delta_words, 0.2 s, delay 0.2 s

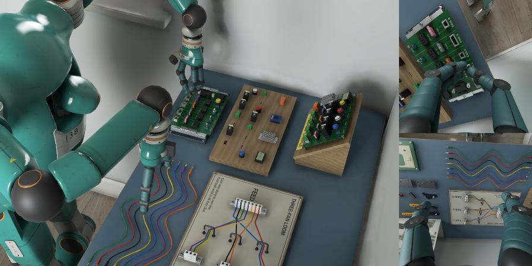R -49 1096 1016, 0 100 0, 24 0 97, 126, tips 0 -75 146, 12 74 147, -12 74 147. L 28 1289 1595, -3 98 -20, -64 13 76, 3, tips 0 12 145, 12 -6 145, -12 -11 147. Base. Camera 1357, 3 68 73, 100 -5 0

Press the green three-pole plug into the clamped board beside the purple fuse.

R right 0 L left 3 down 10 away 5 tipaway 0 close 3t500497499i500501500m500506498 B500500500
